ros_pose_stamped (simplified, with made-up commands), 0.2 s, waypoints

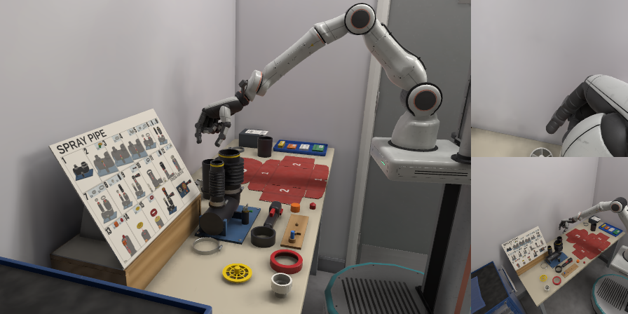R 821 63 200, 18 48 -86, 96 -29 3, 34, tips 21 28 177, 21 105 178, 9 62 105, -14 57 93, -30 56 85. Base. Camera 563 1388 586, 11 -94 -32, -99 -12 1
pose: {position: {x: 0.8212, y: 0.0625, z: 0.2000}, orientation: {x: -0.771, y: -0.579, z: -0.223, w: 0.145}}
gripper: {position: 0.0345}
thumb: {thumb_x: 0.0213, thumb_y: 0.0277, thumb_z: 0.1767}
index: {index_x: 0.0211, index_y: 0.1054, index_z: 0.1785}
middle: {middle_x: 0.0093, middle_y: 0.0616, middle_z: 0.1054}
ring: {ring_x: -0.0143, ring_y: 0.0571, ring_z: 0.0935}
little: {little_x: -0.0301, little_y: 0.0557, little_z: 0.0849}
base: {forward: 0.0000, left: 0.0000, turn_left: 0.000}

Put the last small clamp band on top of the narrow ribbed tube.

pose: {position: {x: 0.8203, y: 0.0411, z: 0.1881}, orientation: {x: -0.782, y: -0.549, z: -0.254, w: 0.151}}
gripper: {position: 0.0343}
thumb: {thumb_x: 0.0215, thumb_y: 0.0274, thumb_z: 0.1767}
index: {index_x: 0.0210, index_y: 0.1055, index_z: 0.1784}
middle: {middle_x: 0.0093, middle_y: 0.0615, middle_z: 0.1054}
ring: {ring_x: -0.0144, ring_y: 0.0571, ring_z: 0.0935}
little: {little_x: -0.0304, little_y: 0.0558, little_z: 0.0851}
base: {forward: 0.0001, left: -0.0001, turn_left: 0.000}
